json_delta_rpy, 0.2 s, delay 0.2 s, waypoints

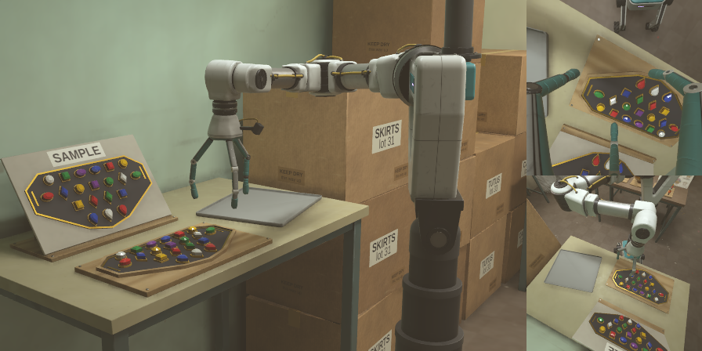R 485 -218 130, 1 0 -100, 53 85 0, 136, tips 0 -74 200, 64 37 200, -64 37 200. Base. Camera 156 1377 569, 14 -96 -23, -99 -15 0

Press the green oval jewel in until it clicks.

{"arm": {"position": {"x": -27.1, "y": 46.6, "z": 50.0}, "rotation": {"roll": 0.1, "pitch": 0.3, "yaw": 0.0}, "grip": 0.85, "thumb": {"thumb_x": 0.0, "thumb_y": -6.5, "thumb_z": 0.0}, "index": {"index_x": 6.3, "index_y": 3.1, "index_z": -0.1}, "middle": {"middle_x": -6.1, "middle_y": 3.2, "middle_z": -0.2}}, "base": {"forward": -0.4, "left": -0.1, "turn_left": 0.0}}
